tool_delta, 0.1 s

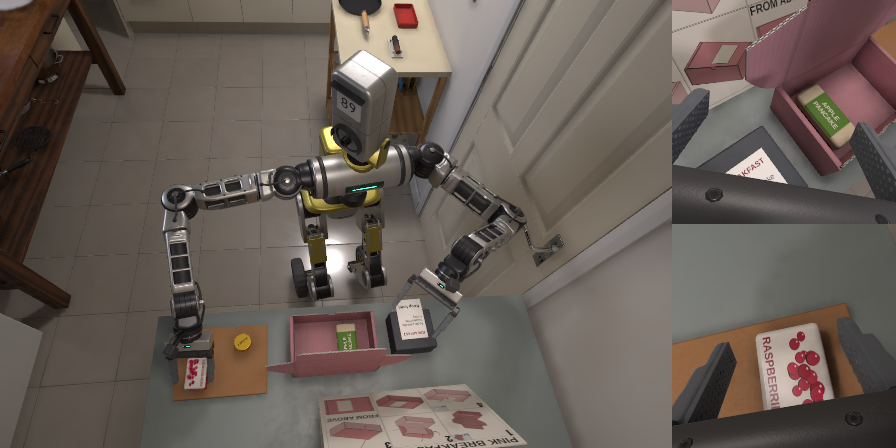R -305 1107 163, 5 71 -71, -100 0 -6, 80. L 262 947 286, -51 61 -61, -77 0 64, 110. Base. Camera 2018, 5 86 50, 100 -6 0

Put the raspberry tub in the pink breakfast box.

R496502508499500501500 L500500500 B500500500
